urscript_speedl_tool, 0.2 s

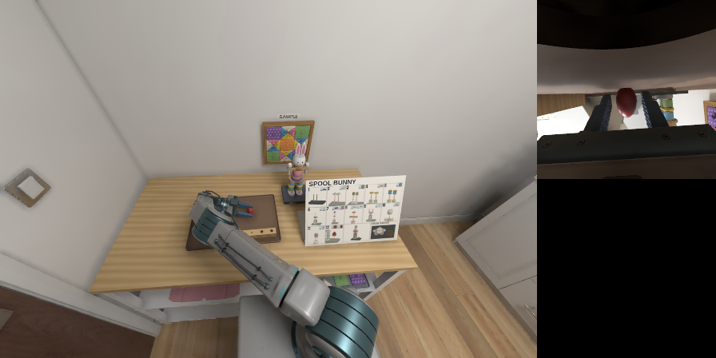R -94 779 569, 90 43 5, -5 1 100, 42. Base. Camera 1563, 0 70 72, 100 0 0

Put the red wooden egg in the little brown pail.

speedl(in_tool([-0.012, 0.000, -0.007, 0.00, 0.00, 0.00]), a=5)
rq_move(158)
set_base([0.000, 0.000, 0.00])
